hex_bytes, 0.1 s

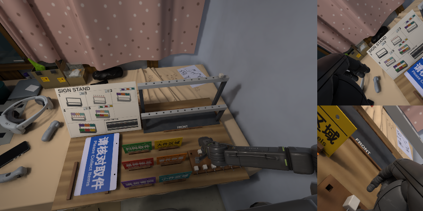R 221 714 307, 11 99 2, -14 0 99, 19, tips 13 17 104, 13 62 105, 6 37 63, -8 34 55, -18 33 50. L -411 239 81, 0 100 0, 14 0 -99, 81, tips 13 10 103, 18 -89 104, 3 -90 105, -11 -90 102, -24 -88 86. Base. Head -8 50. Camera 821, 0 77 64, 100 0 0

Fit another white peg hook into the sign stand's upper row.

7FE7FB804800800800C32800800800800800800800800800800800800800800800800800800800800800000800800800800800800800800800800800800800800800800800800800800
